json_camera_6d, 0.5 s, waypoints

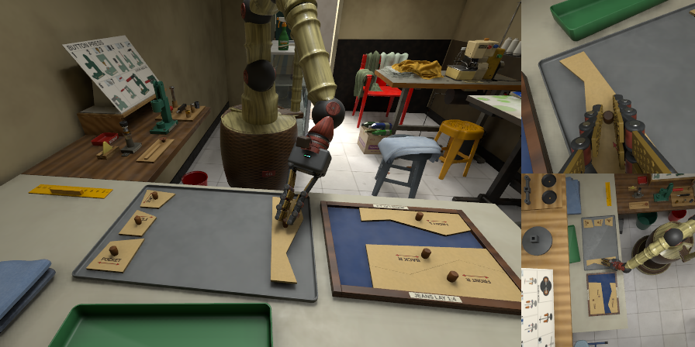R 65 102 606, -39 92 -10, -84 -30 46, 14. Camera 470, -1 -84 -55
{"arm": {"position": [0.065, 0.102, 0.606], "rotation": [-0.388, -0.262, -0.884, -0.836, -0.304, 0.457], "gripper": 0.014}}

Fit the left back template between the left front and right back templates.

{"arm": {"position": [0.104, 0.052, 0.573], "rotation": [-0.257, -0.226, -0.940, -0.931, -0.203, 0.303], "gripper": 0.000}}
